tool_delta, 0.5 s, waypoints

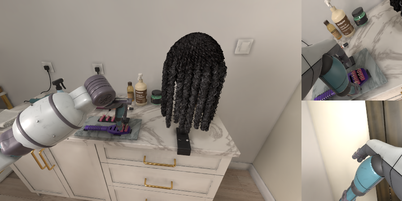R 582 -72 119, 20 58 79, 90 -42 8, 119, tips 21 -14 152, 30 130 154, 6 130 155. L -142 401 515, -1 100 1, -9 1 -100, 36, tips 21 -19 153, 21 -98 155, 9 -54 92. Base. Head 6 29. Camera 483, 0 48 88, 100 0 0

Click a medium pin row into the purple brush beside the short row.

R500500500 L494495528500501496499t500500500i500500500m500500500 B500500500
